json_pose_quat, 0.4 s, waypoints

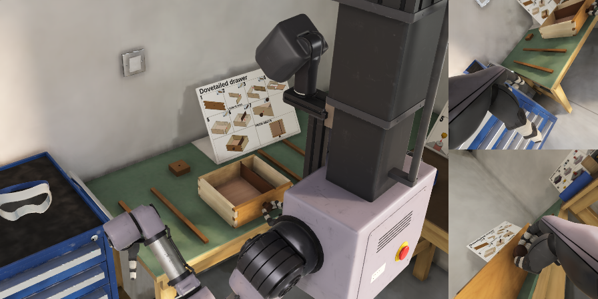R 501 -332 46, 99 -15 1, -14 -96 24, 22, tips 15 29 124, 22 67 125, 5 65 125, -12 42 56, -28 39 51. L 531 206 159, 0 0 -100, -82 57 0, 96, tips 15 12 123, 26 -106 124, 5 -106 126, -16 -107 122, -39 -99 105. Base. Camera -457 847 1281, 59 -59 -55, -71 -71 1
{"right": {"position": [0.501, -0.332, 0.046], "rotation": [0.136, 0.704, 0.032, 0.696], "gripper": 0.022, "thumb": [0.015, 0.029, 0.124], "index": [0.022, 0.067, 0.125], "middle": [0.005, 0.065, 0.125], "ring": [-0.012, 0.042, 0.056], "little": [-0.028, 0.039, 0.051]}, "left": {"position": [0.531, 0.206, 0.159], "rotation": [0.001, -0.461, 0.887, 0.000], "gripper": 0.096, "thumb": [0.015, 0.012, 0.123], "index": [0.026, -0.106, 0.124], "middle": [0.005, -0.106, 0.126], "ring": [-0.016, -0.107, 0.122], "little": [-0.039, -0.099, 0.105]}, "base": [0.000, 0.000, 0.000]}

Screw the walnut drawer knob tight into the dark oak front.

{"right": {"position": [0.502, -0.333, 0.046], "rotation": [0.114, 0.705, 0.010, 0.700], "gripper": 0.007, "thumb": [0.018, 0.058, 0.113], "index": [0.021, 0.053, 0.120], "middle": [0.005, 0.050, 0.119], "little": [-0.027, 0.039, 0.051]}, "left": {"thumb": [0.015, 0.012, 0.124], "index": [0.026, -0.106, 0.125], "little": [-0.040, -0.102, 0.103]}}
